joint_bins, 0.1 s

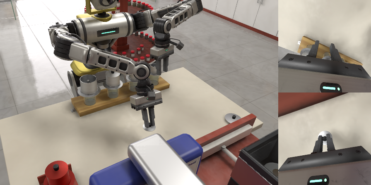R joints 104 12 -112 67 -89 66 -122, 613 -64 99, 38 -1 -92, -4 -100 0, 14. L joints 123 39 -108 114 -73 83 -94, 399 137 168, 12 3 -99, 26 -96 0, 37. Torso joints 321. Base. Camera 1175 -475 737, -69 44 -58, 51 86 4

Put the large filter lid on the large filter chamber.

133 130 131 143 130 129 127 1 123 131 125 120 119 125 118 86 128 128 128 128
